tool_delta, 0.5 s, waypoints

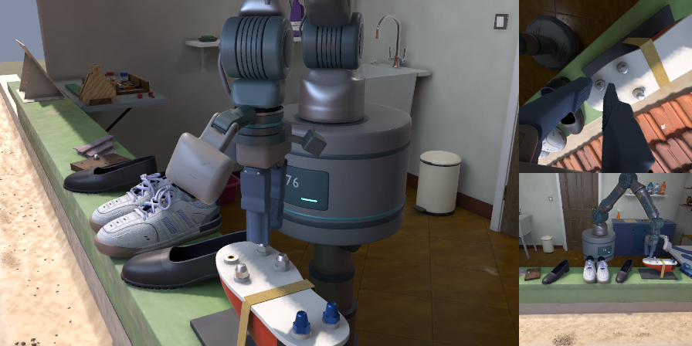R -2 308 642, 0 100 1, -42 1 -91, 23. Base. Camera 470, 0 33 95, 100 1 0

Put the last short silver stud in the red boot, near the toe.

R379421475 B500500500
